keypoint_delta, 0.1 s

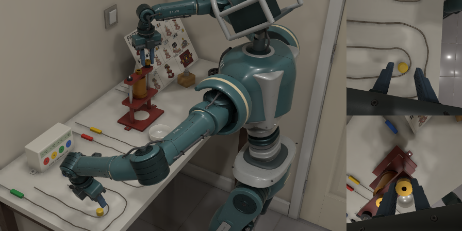R -108 927 1713, 0 100 0, 90 0 44, 27. L -249 1107 1105, 23 94 25, 75 0 -66, 40. Base. Camera 2021, 0 57 82, 100 0 0

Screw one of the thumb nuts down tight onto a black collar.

R498501500506500523495500481 L500500500 B500500500
